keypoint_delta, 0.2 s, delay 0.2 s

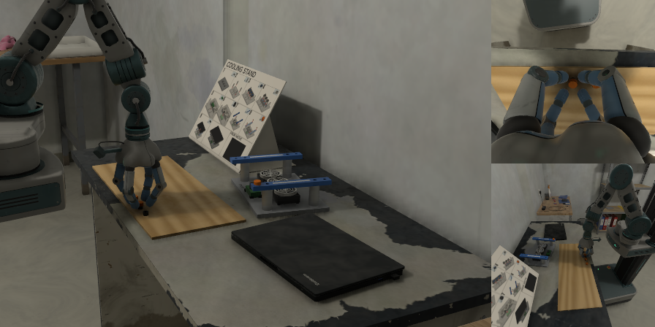R -260 606 1530, -1 100 0, 31 0 95, 32, tips 0 -25 157, 26 0 158, 0 25 158, -26 0 158. Base. Camera 641, 0 32 95, 100 -1 0

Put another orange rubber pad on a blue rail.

R500503500504501510498500491t500505499i495500499m500495499r505500499 B500500500
